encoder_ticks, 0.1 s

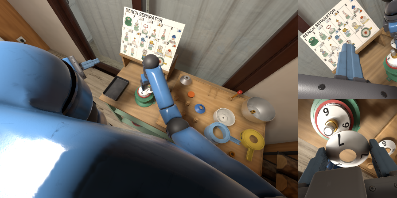R joints -49 36 79 0 -112 5, 448 205 216, 4 4 -100, 70 -72 0, 77. L joints 82 5 142 93 -107 103, 323 410 453, 92 -33 -21, -39 -63 -67, 0. Torso joints 687. Base. Camera 86 28 852, 40 20 -90, 45 -89 0
1493,2456,2947,2048,778,2102,77,2981,2107,3667,3109,833,3220,0,687,0,0,2048

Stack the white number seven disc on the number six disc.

1473,2537,2795,2048,819,2121,73,2981,2107,3668,3110,833,3221,0,687,0,0,2048
